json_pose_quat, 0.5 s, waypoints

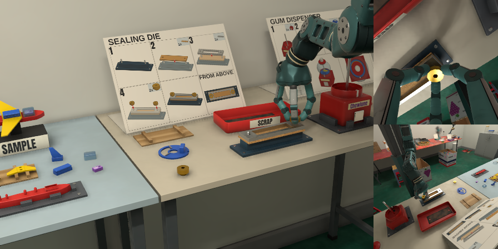R 400 -280 67, -11 3 -99, -99 9 11, 24, tips 0 -21 152, 17 10 152, -17 10 152. Base. Camera -125 799 517, 60 -71 -37, -77 -64 -4
{"arm": {"position": [0.400, -0.280, 0.067], "rotation": [0.032, 0.672, -0.738, -0.047], "gripper": 0.024, "thumb": [0.000, -0.021, 0.152], "index": [0.017, 0.010, 0.152], "middle": [-0.017, 0.010, 0.152]}, "base": [0.000, 0.000, 0.000]}

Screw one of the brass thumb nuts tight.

{"arm": {"position": [0.401, -0.280, 0.067], "rotation": [0.028, 0.552, -0.832, -0.042], "gripper": 0.009, "thumb": [0.000, -0.004, 0.144], "index": [-0.006, 0.000, 0.139], "middle": [0.003, -0.001, 0.141]}}
